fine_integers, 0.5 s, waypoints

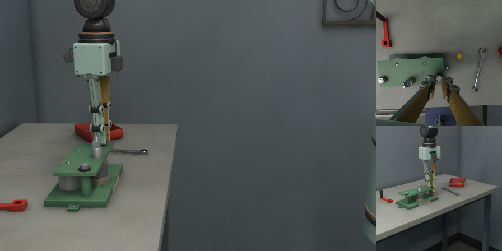R 490 -706 110, 0 0 -100, -90 -43 0, 16. Base. Camera 1315 198 440, -78 -58 -25, -60 80 0
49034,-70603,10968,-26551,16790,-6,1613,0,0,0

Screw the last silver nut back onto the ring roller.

48994,-70634,10961,-17859,25845,-4,1045,6,2,-1
